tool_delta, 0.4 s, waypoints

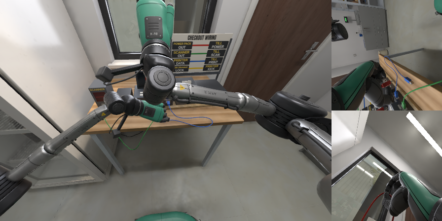R -45 27 386, -7 10 99, -2 -99 10, 0, tips 18 38 107, 20 51 109, 7 45 64, -10 43 56, -22 42 51. L -28 363 365, 15 65 75, -94 -14 31, 17, tips 17 -24 106, 17 -70 107, 6 -43 74, -10 -40 66, -22 -39 60. Base. Head -6 34. Camera 1283, 1 68 73, 100 -1 0

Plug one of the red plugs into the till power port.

R500500500500499500501t501506497i500495496m500500500r500500500l501500500 L501500499501500499501t500500500i500500500m500500499r500500499l500499499 B500500500 E500500
